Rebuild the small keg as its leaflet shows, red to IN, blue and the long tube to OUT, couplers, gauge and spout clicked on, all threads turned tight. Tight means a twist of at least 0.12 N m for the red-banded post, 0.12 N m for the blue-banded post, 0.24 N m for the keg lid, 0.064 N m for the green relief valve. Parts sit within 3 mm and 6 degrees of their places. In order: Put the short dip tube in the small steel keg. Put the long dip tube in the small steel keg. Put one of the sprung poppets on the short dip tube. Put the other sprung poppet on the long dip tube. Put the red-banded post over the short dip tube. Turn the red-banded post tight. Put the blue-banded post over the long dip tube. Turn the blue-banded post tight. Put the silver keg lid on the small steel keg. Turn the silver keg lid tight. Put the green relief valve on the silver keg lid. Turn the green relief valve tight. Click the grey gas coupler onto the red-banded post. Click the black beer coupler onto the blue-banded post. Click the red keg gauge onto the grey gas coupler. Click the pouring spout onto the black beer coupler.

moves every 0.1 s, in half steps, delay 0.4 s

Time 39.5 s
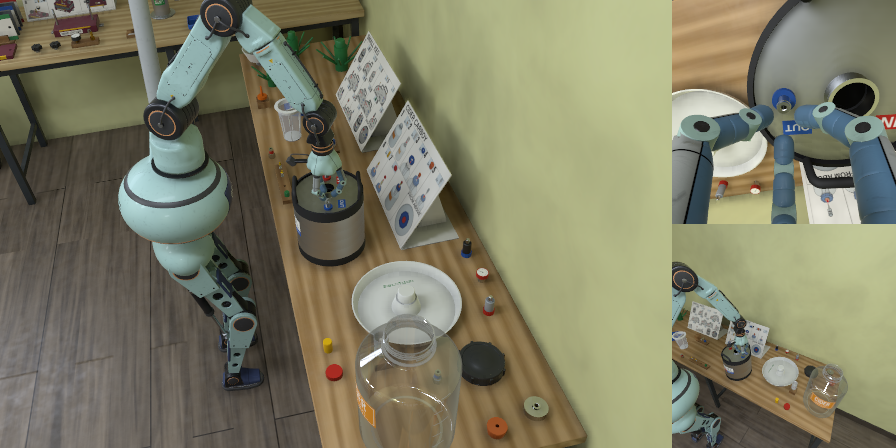C542 R476799611500600500552500585021t500482646i516509646m484509646e425667627

R489466543
R481470567500498500500
R478484586502496499500
R473496601502494499500
R466502610500492500500
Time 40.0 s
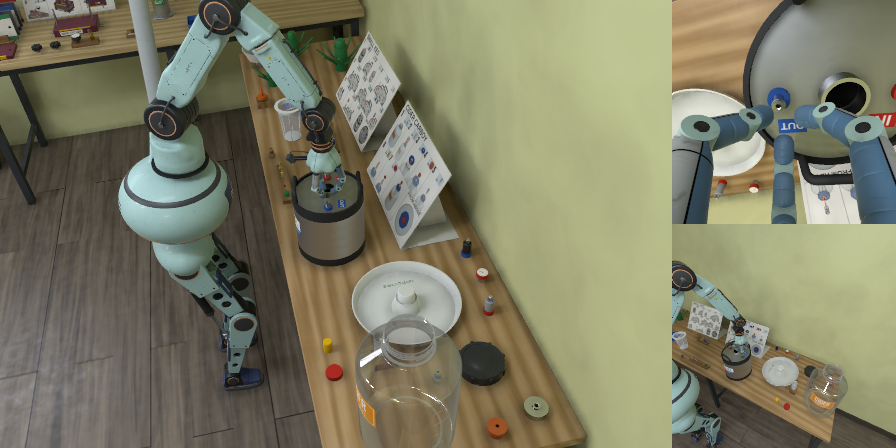C542 R474795617500600500552500585021t500482646i516509646m484509646e422665630

R464510611501494502500
R461518610503494501500
R459526608503494501500
R457534605503494501500
R457544600502494499500
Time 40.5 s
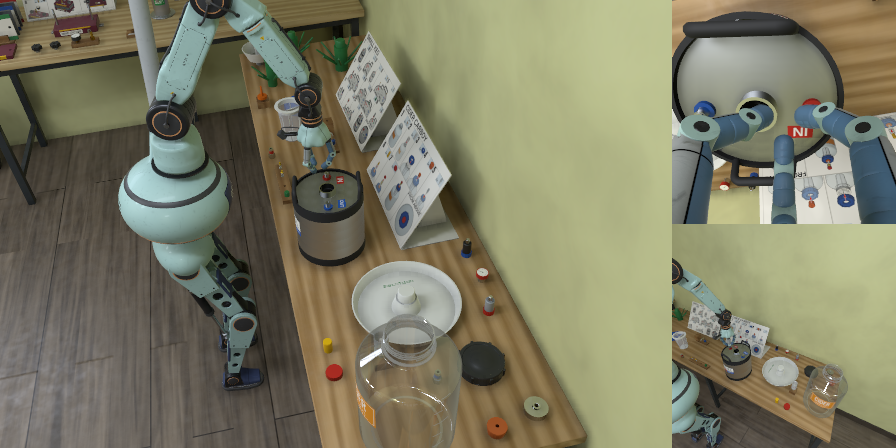C542 R467795642500600499548501588021t500482646i516509646m484509646e416661642

R455552599502494499500
R455558595502494499500
R455564588500494500500
R454570586499492498500
R455572584501492497500
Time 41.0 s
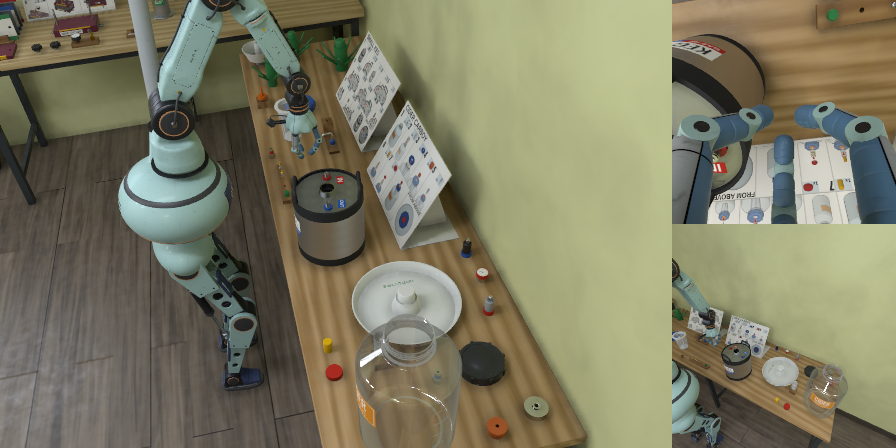C542 R454806672501600499542501591021t500481646i516509646m484509646e418664656

R452574581504494499500
R453576578504494500500
R453580576504494500500
R454582569503494503500
R462576556
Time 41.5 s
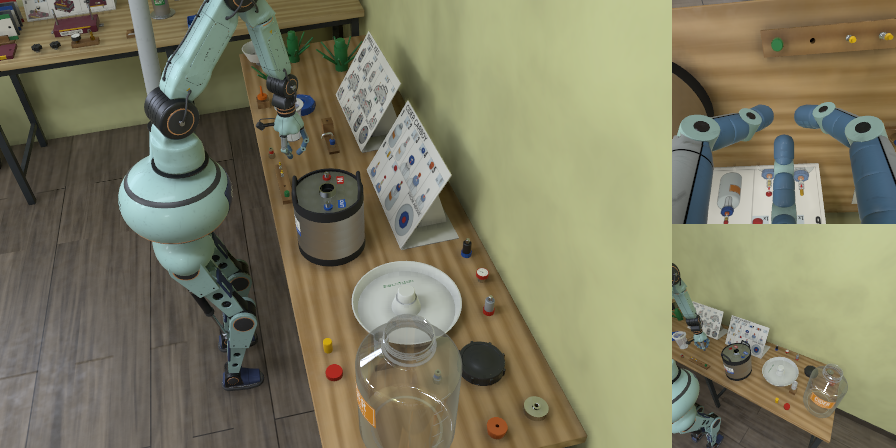C542 R443823693502600498537501593021t500481646i516509646m484509646e425676677

R473566541501496502500
R485550523501496502500
R492538514
R498524507502498499500
R499512503
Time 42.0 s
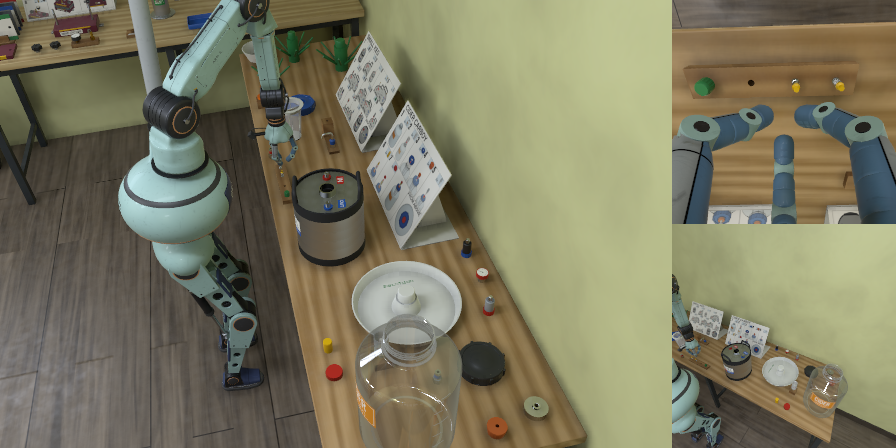C542 R432843710500600499532501595021t500481646i516509646m484509646e426694698

R500504500
hold
hold
hold
R501514497499500503500
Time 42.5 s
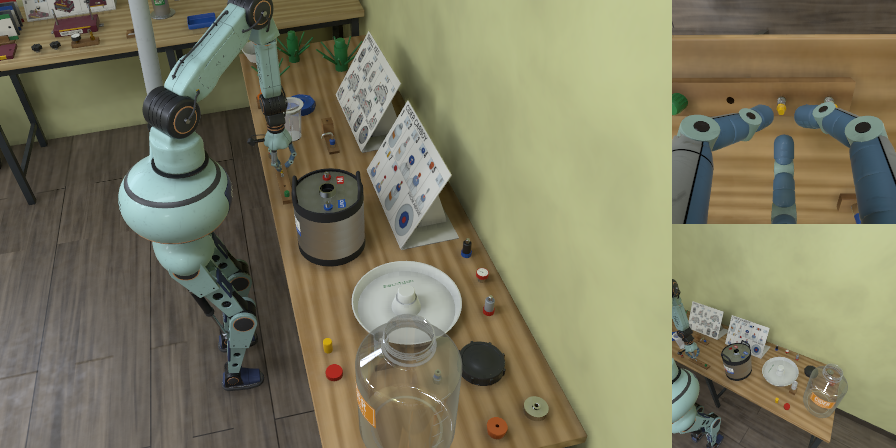C542 R431850711499600499531501595021t500481646i516509646m484509646e427700701

R500530496497500503500
R501532497
R500526500498500501500
R500518500
R500510500501500497500
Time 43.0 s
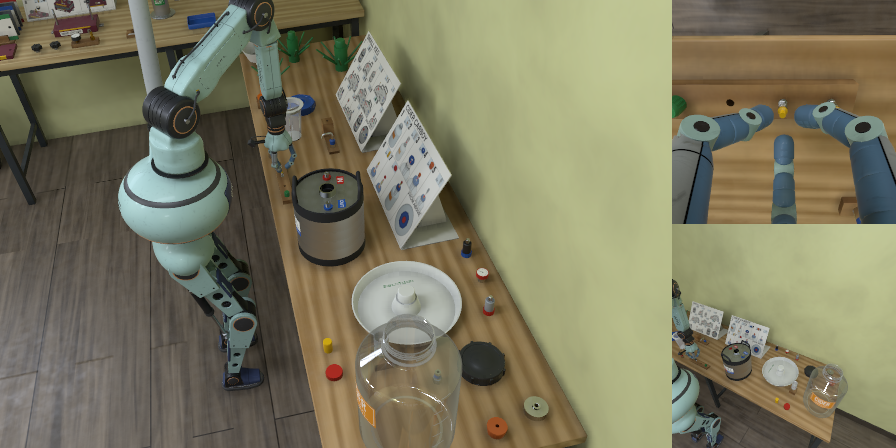C542 R431854711498600498531502595021t500481646i516509646m484509646e428703702

hold
hold
R500500500
Rt500504500i497498500m504498500
hold
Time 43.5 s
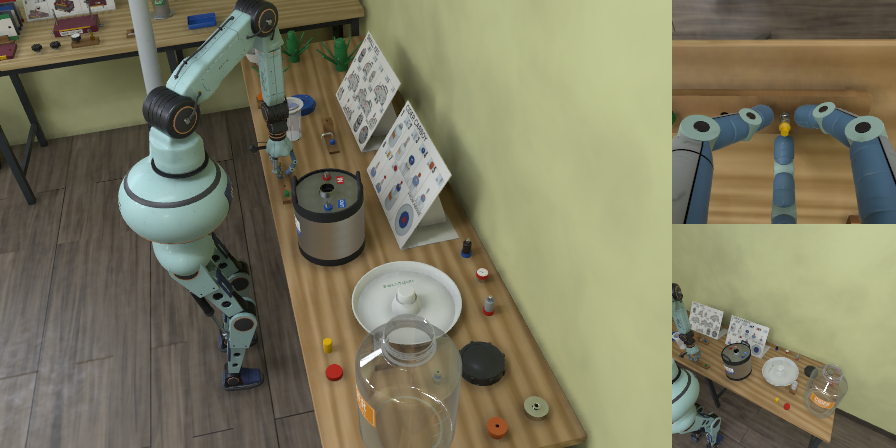C542 R431857711498600497531503595021t500481646i516509646m484509646e430707703

Rt500504500
Rt500504500i497498500m504498500
Rt500504500i497498500m504498500
Rt500504500i497498500m504498500
Rt500504500i496498500m504497500
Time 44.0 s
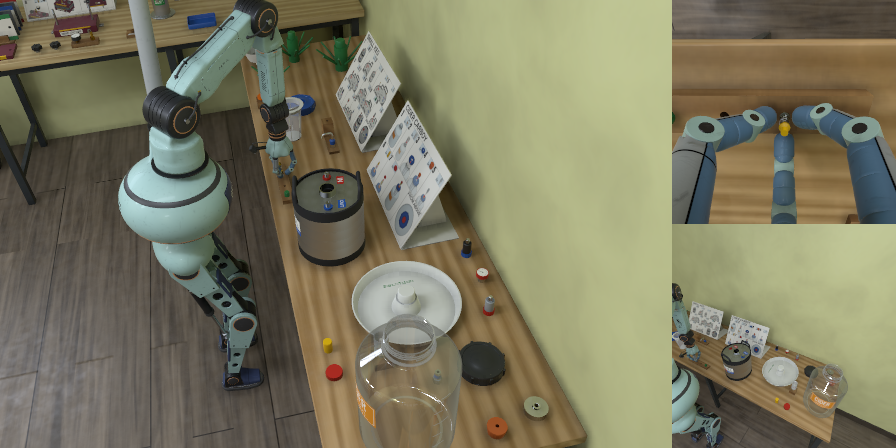C542 R431857711498600498531503595014t500485646i513508646m487508646e430707704

Ri496498500m504497500
Rt500502499i497498498m503498498
Rt500504497i495497496m505497496
hold
hold
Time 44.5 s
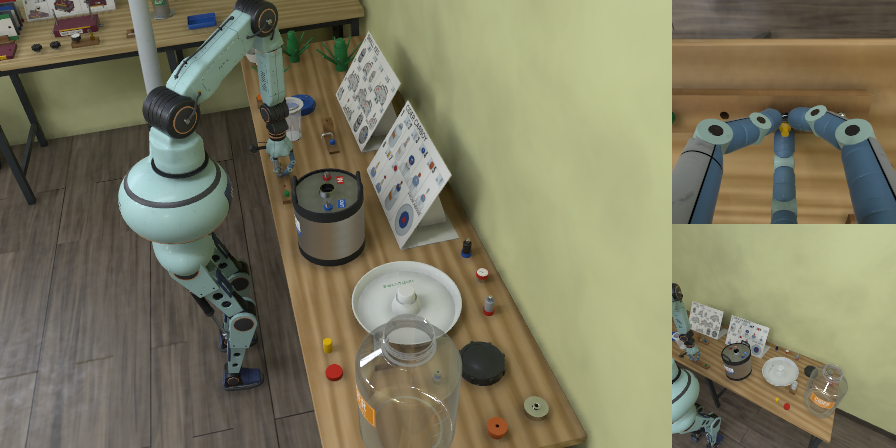C542 R431857711498600498531503595006t500489647i511506647m491505648e430707703

Ri496498498
hold
hold
R500498500
R500492500500500500500
R500486500
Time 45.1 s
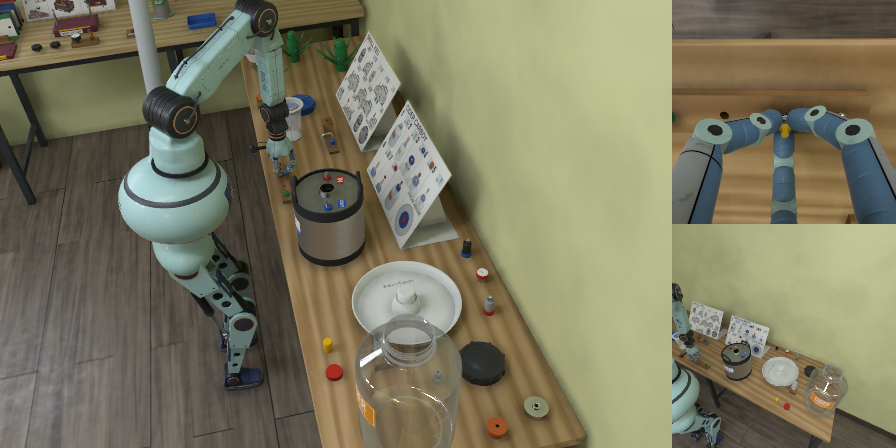C542 R431857711498600498531503595005t500490646i510506646m491505646e430707704

R501480497
R506466489500500500500
R514448480
R523438465500500500500
R531432452499500498500
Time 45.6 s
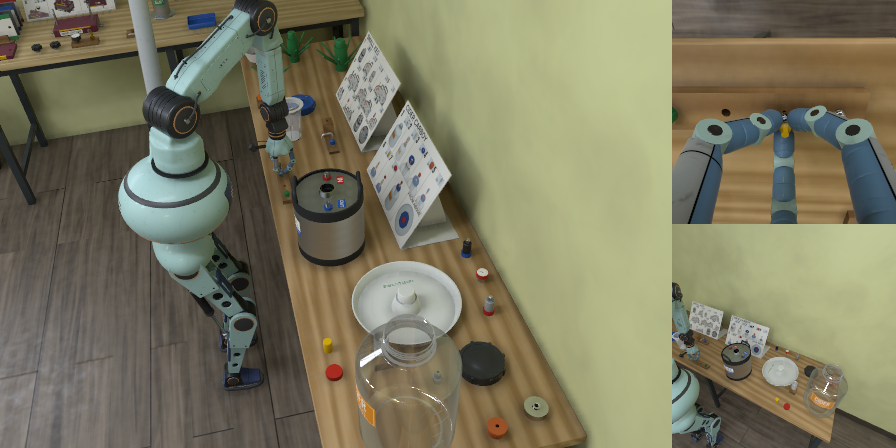C542 R431854711499600498531502595005t500490646i510506646m491505646e429704702

R539430440499500498500
R542428432499500496500
R545426429499498496500
R549424427496498495500
R548428430493500498500
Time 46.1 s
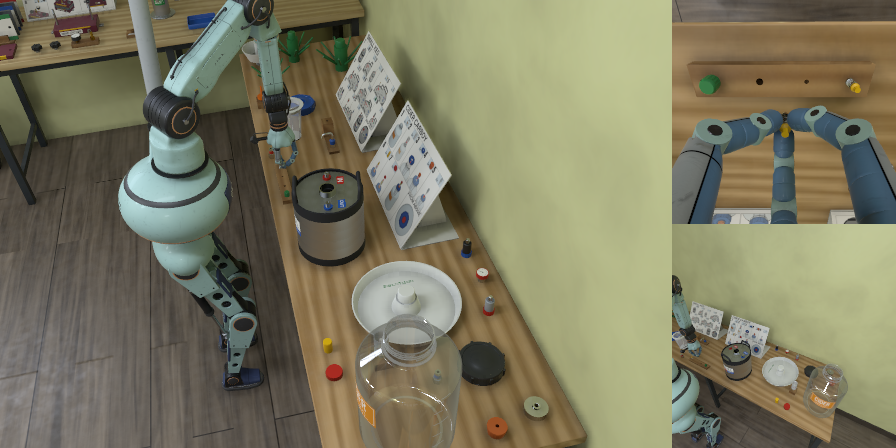C542 R437839702501600499531500595005t500490646i510506646m491505646e429688688

R548428430494500500500
R550428429495500504500t500503499i496497498m505499498
R551430427498500507500
R553430426503498507500
R553434426504498505500
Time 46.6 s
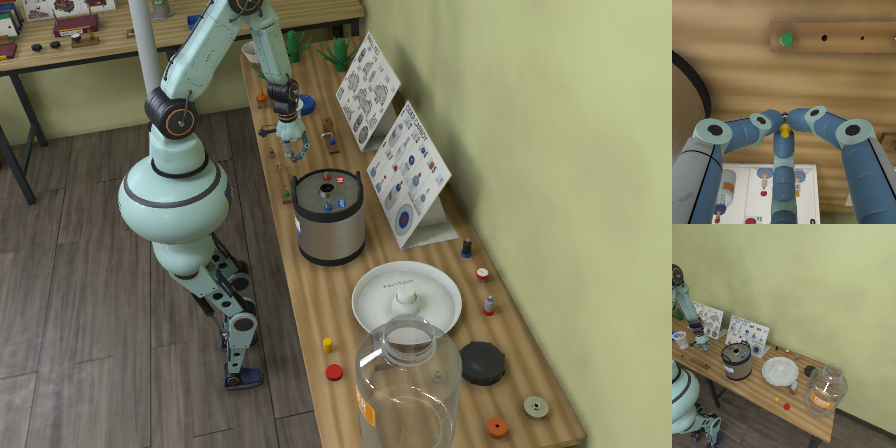C542 R451817681504600497531502595005t500490646i510506646m491505646e425671667

R557442420
R557456415500500500500
R551474422i495498498m504497498
R543492438
R528510461
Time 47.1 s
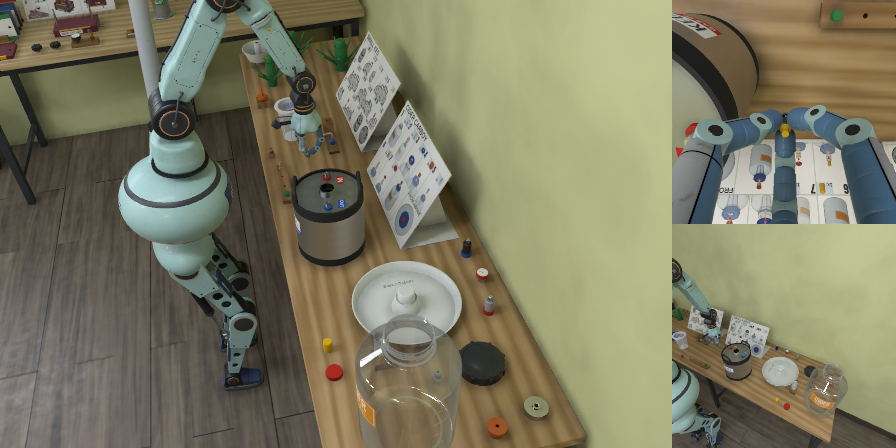C542 R463800662499600499530501595006t500490646i511505646m492506646e418663650

R515520479
R507518491
R503512497
R500506500
hold
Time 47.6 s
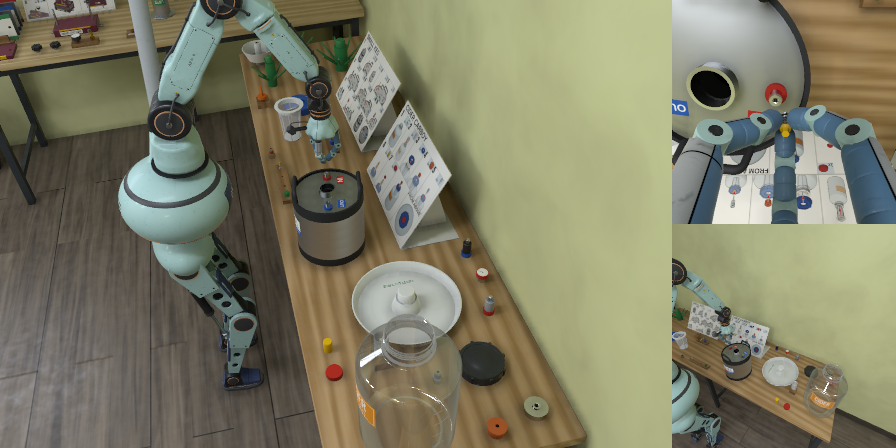C542 R475797646499600500530500595006t500490646i511506646m492506646e422665643

hold
hold
R497502497
R496506495502500499500i494498498m503496498
R497506497
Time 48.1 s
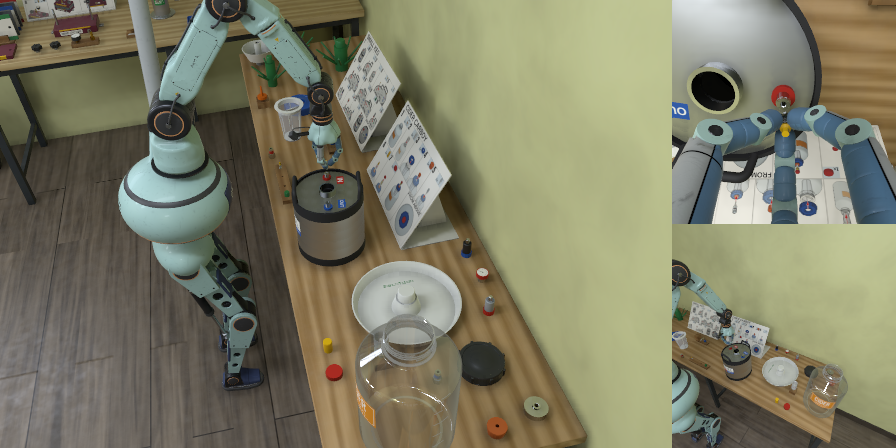C542 R475799645499600499530501595006t500490646i511506646m492506646e424666643

R497506499
R498508501
R500510500
R500510500i496498497m505498497
R500510500
R500510500
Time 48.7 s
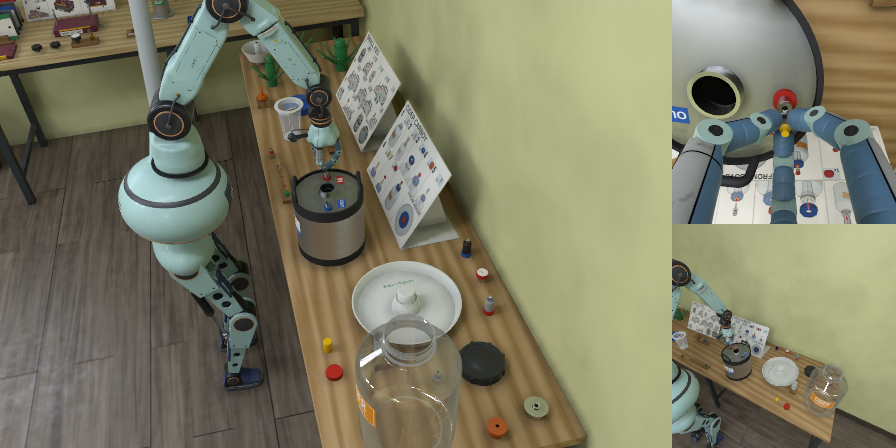C542 R474801645500600500530500595005t500490646i510506646m490505646e424666643

R500508500
R500504500
hold
hold
Rt500502499i498498499m503499499
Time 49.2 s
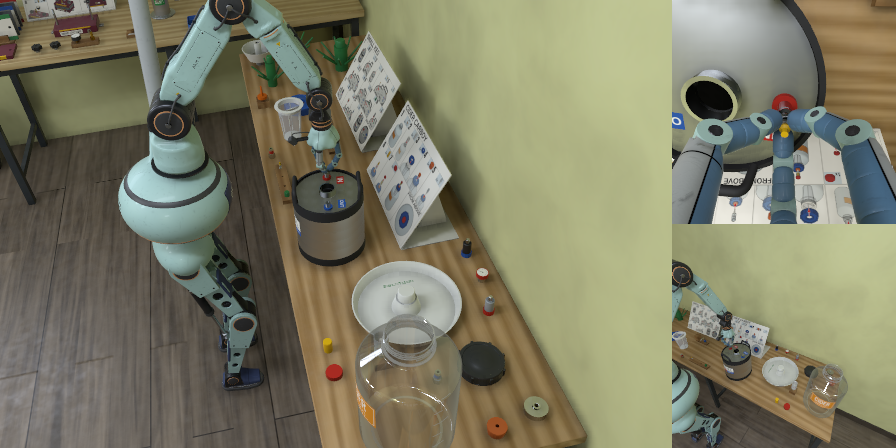C542 R474803645500600500530500595005t500490646i510506646m491505646e426667643

Rt500499500i499500500m501500500
Rt500498500i502501500m498501500
Rt500496500i504502500m496502500
Rt500495500i504503500m496502500
Rt500495500i503502500m496502500
Rm497502500
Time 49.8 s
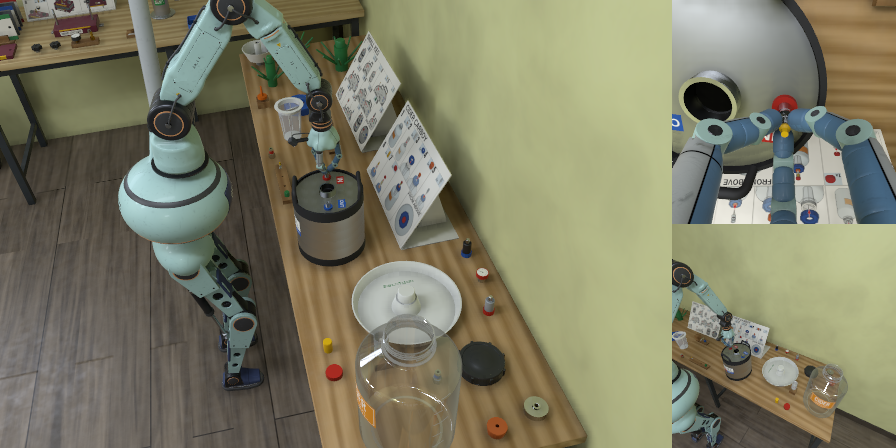C542 R474803645500600500530500595008t500488646i511507646m490505646e426667643

Rt500498500
R500498500i501500500
R500494500
R500484500
R500470500
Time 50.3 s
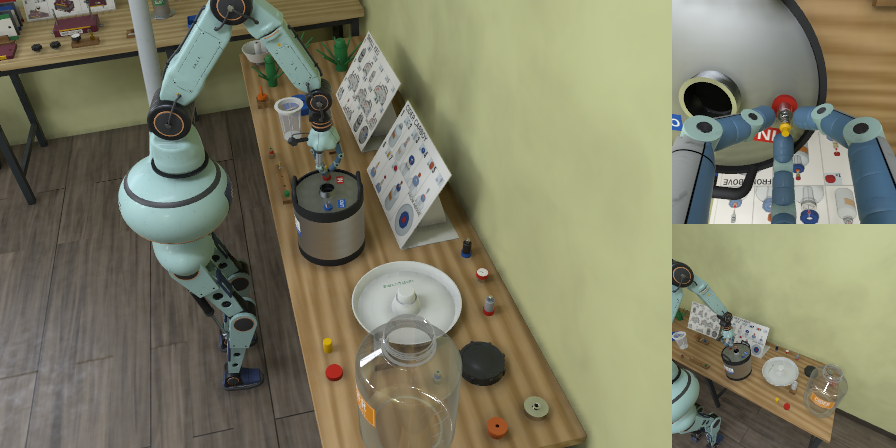C542 R474803645500600500530500595018t500483646i514509646m485508646e426667643

R500468500
R500478500
R500488500
hold
hold
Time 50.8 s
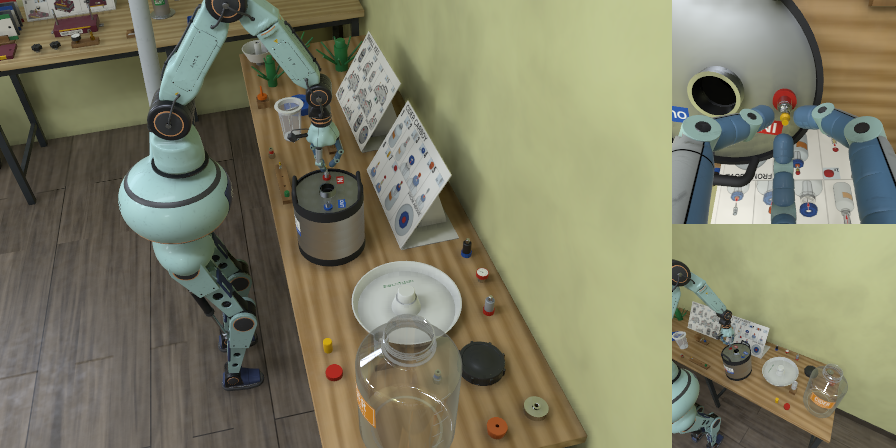C542 R474797645500600500530500595019t500482646i515509646m485508646e423665643

hold
R488486518t500499500i501500500m499501500
R477476539
R463494559
R456520575
R453544583
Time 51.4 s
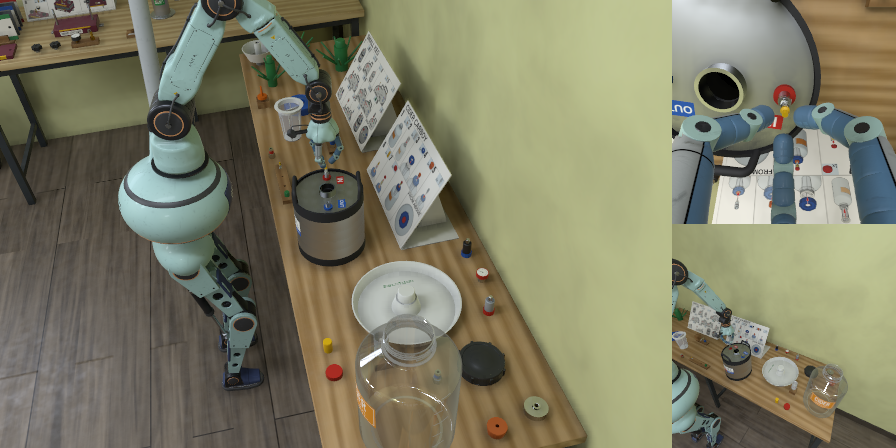C542 R474796645500600500530500595019t500482646i515509646m485508646e420663643

R449558589
R447564589
R447566589
R447566589
R449566589
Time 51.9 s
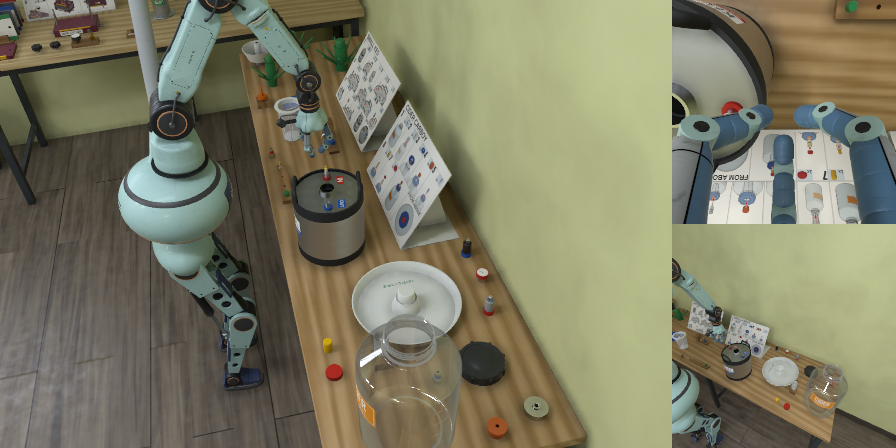C542 R462802666500600499530501595021t500481646i516509646m484509646e419664653

R449566589
R448566591
R447564589
R448564587
R449568589502502499500
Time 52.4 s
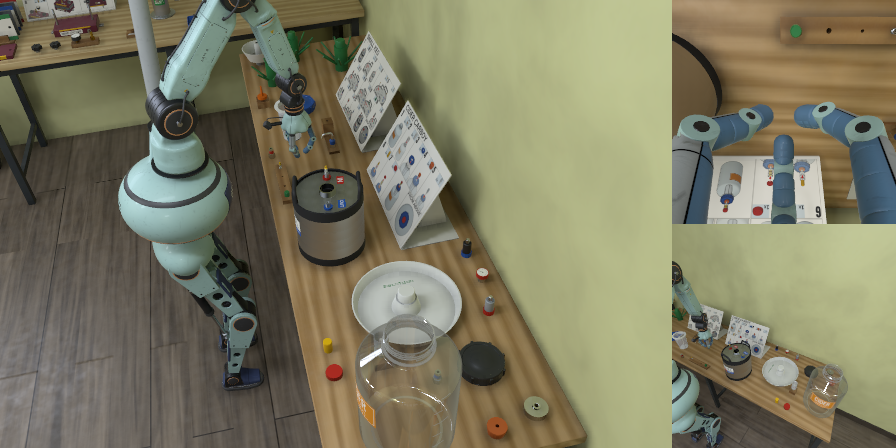C542 R447820690500600499530501595021t500481646i516509646m484509646e425674673

R450570586
R459564570503500501500
R467556554
R478544537
R487534522
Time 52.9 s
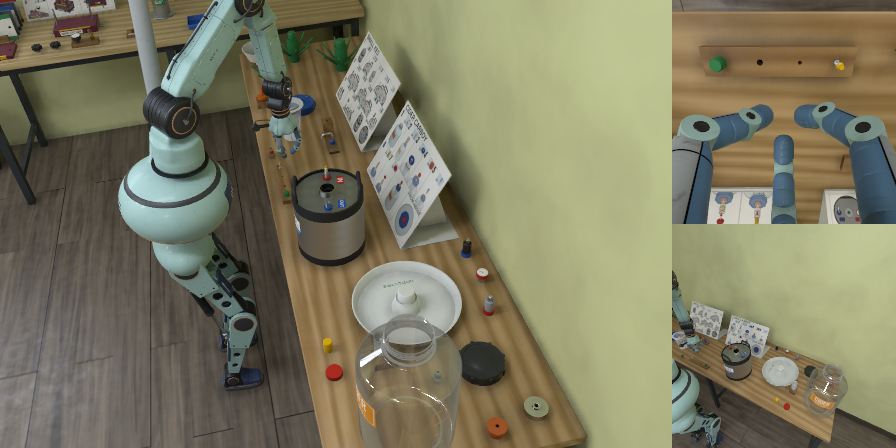C542 R433838714500600499531501595021t500481646i516509646m484509646e423690696

R494522511
R498512505
hold
hold
hold
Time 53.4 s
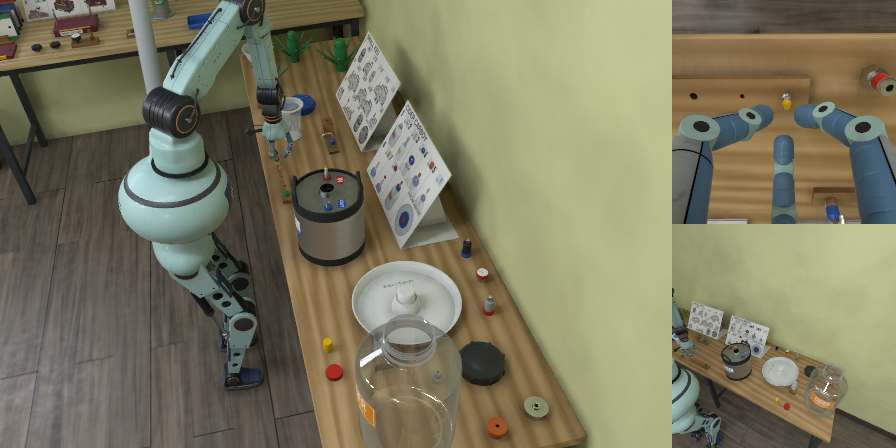C542 R428849723500600500531500595021t500481646i516509646m484509646e421700706

R501508497
R501518497
R501526497
R502530499
R502526499
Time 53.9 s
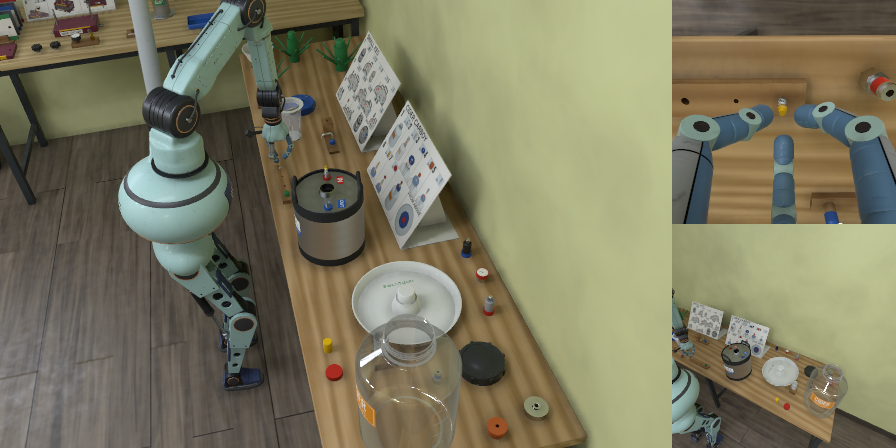C542 R428850723500600500531500595021t500481646i516509646m484509646e422701706

R500516500
R501508502
R501506502
hold
hold
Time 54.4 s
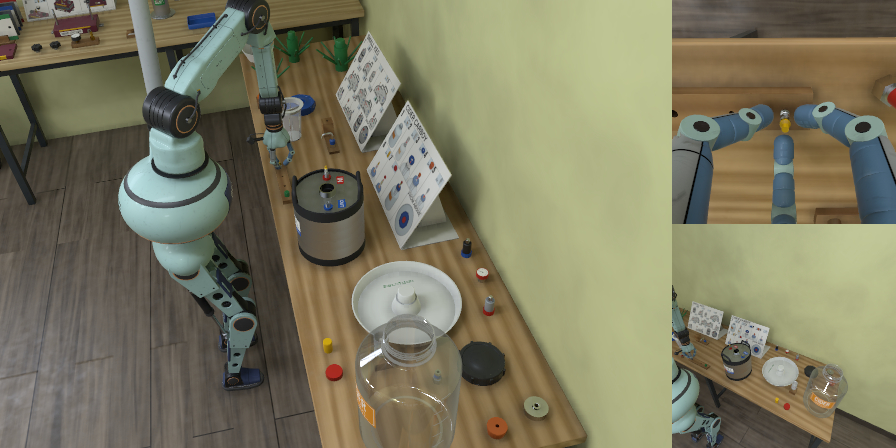C542 R428857723500600500531500595021t500481646i516509646m484509646e423707708

hold
Rt500504500i497498500m504498500
hold
Rt500504500
Rt500504500i497498500m504498500
Rt500504500i497498500m504498500
Rt500504500i497498500m504498500
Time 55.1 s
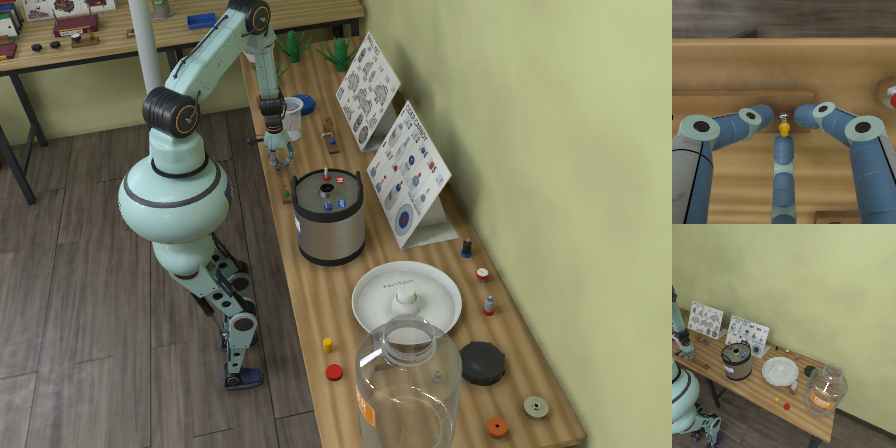C542 R428857723500600500531500595016t500484646i514508646m486508646e424708709

Rt500504500i497498500m504498500
Rt500505500i496498500m504497500
Rt500502499i497499499m503498498
Rt500503497i495497496m505497496
Rt500503497i495497496
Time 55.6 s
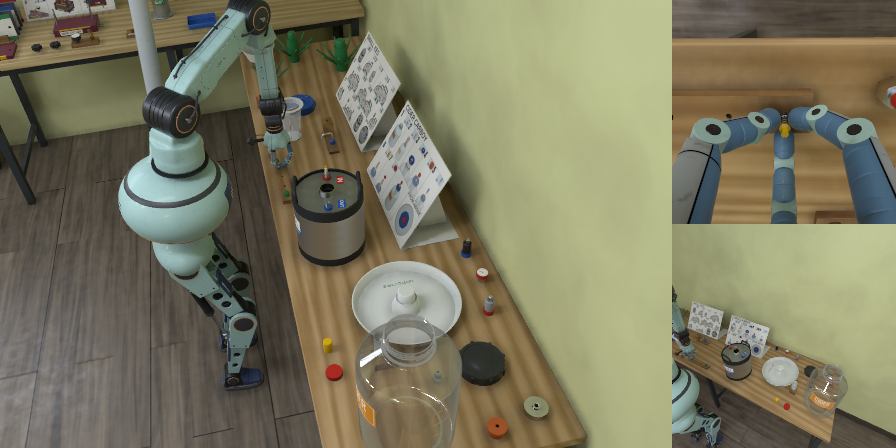C542 R428857723500600500531500595008t500489647i511506646m490506647e424708709

hold
Ri496498498
hold
hold
R500496500
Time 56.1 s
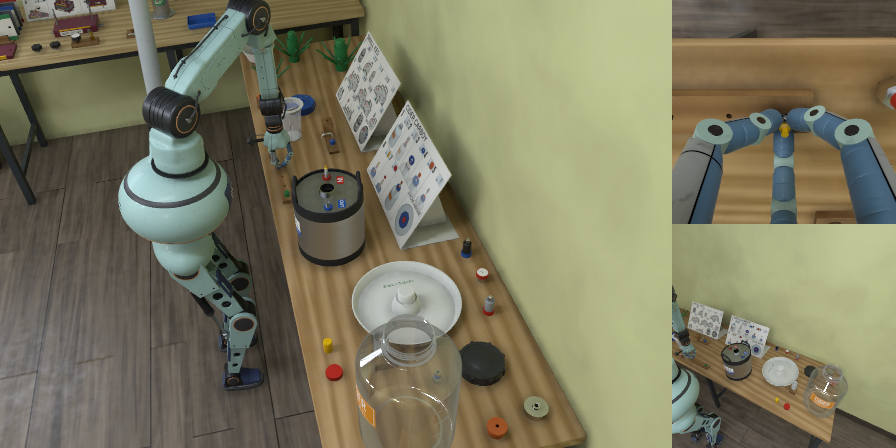C542 R428857723500600500531500595005t500489646i510505646m491505646e424708709

R500492500
R499488498
R501480497
R506462489500502500500
R513448478
R523438461500504500500
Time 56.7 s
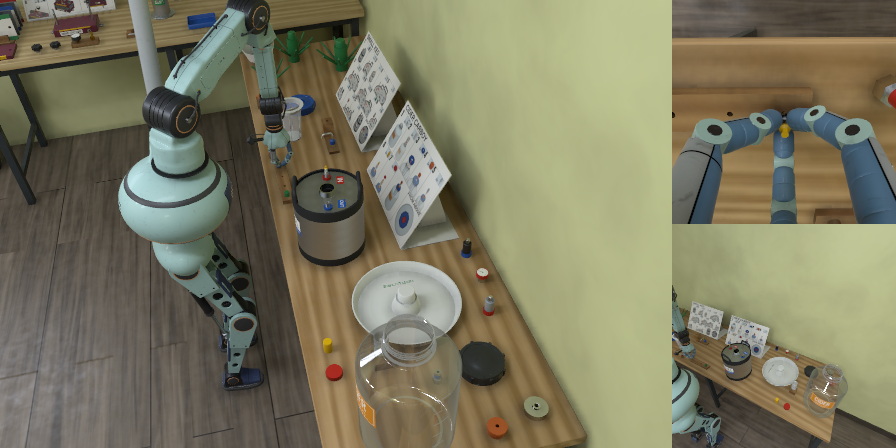C542 R428856723500600500531500595006t500490646i510505646m491505646e423707708

R533434446500506500500
R540430433500506500500
R545430422500508500500
R547432417498508501500
R548432415498508501500
